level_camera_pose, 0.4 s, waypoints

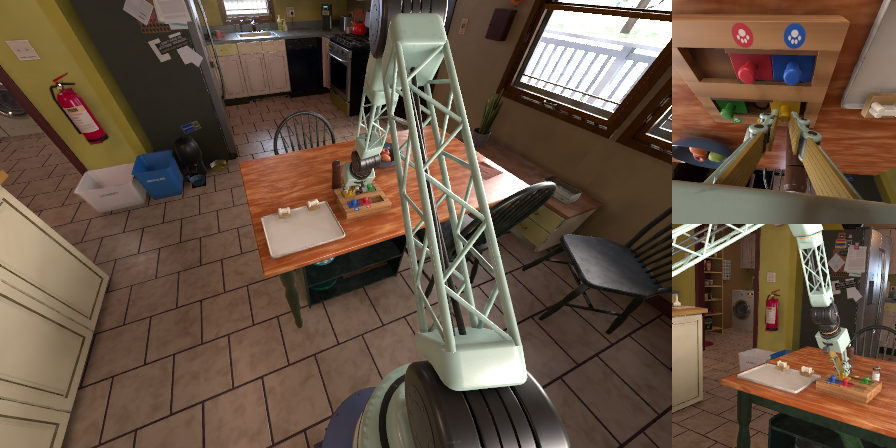R 70 762 998, -12 83 55, -98 0 -21, 22. Camera 838, 0 71 70, 100 0 0
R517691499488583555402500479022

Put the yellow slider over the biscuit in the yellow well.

R528691503488583555402500479020
